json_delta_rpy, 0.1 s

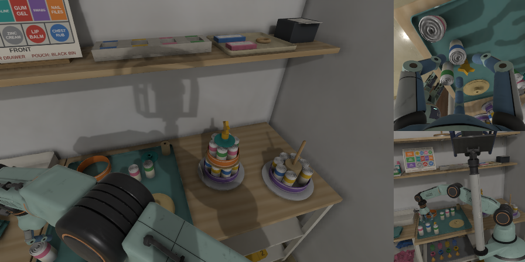R 461 483 130, 7 -8 -99, 62 -78 11, 58, tips 0 -37 146, 32 18 147, -32 19 147. Base. Camera 52 178 730, 72 -29 -63, -37 -93 0

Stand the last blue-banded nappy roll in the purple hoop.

{"arm": {"position": {"x": 0.0, "y": 0.0, "z": -2.0}}}
